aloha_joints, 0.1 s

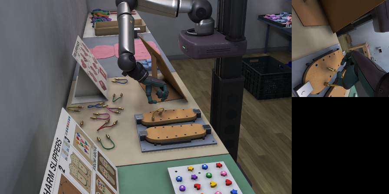R joints 10 81 55 98 143 -66 27, 303 243 95, -16 36 -92, -92 -40 0, 13, tips 17 27 106, 17 66 108, 7 44 74, -10 41 66, -21 39 59. Torso joints 825. Base. Camera 495 1451 689, -10 -90 -42, -99 13 -4
[0.170, 1.412, 0.960, 1.710, 2.502, -1.149, 0.472, 0.13, 0.017, 0.027, 0.106, 0.017, 0.066, 0.108, 0.007, 0.044, 0.074, -0.010, 0.041, 0.066, -0.021, 0.039, 0.059, 0.825, 0.000, 0.000, 0.000]

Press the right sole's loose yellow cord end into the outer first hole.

[0.159, 1.425, 0.947, 1.701, 2.497, -1.138, 0.480, 0.13, 0.018, 0.027, 0.106, 0.017, 0.066, 0.108, 0.007, 0.044, 0.074, -0.010, 0.041, 0.066, -0.021, 0.038, 0.058, 0.825, 0.000, 0.000, 0.000]
